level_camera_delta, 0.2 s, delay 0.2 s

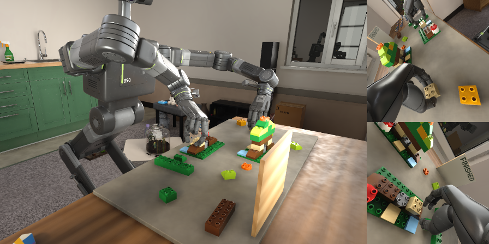R 36 314 755, -17 95 -25, 76 -4 -65, 28, tips 15 25 124, 24 67 126, 6 68 125, -10 40 64, -21 39 58. L 316 341 1001, 0 100 0, 55 0 84, 30, tips 15 -23 124, 24 -68 126, 6 -69 125, -10 -40 66, -21 -39 60. Base. Camera 1117, 0 31 95, 100 -1 0

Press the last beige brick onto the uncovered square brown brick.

R489499504524499484488t500508499i499495499m500496500r500500502l500500502 L499501500500500500483t501485497i499510498m500507498r500500498l500500499 B500500500
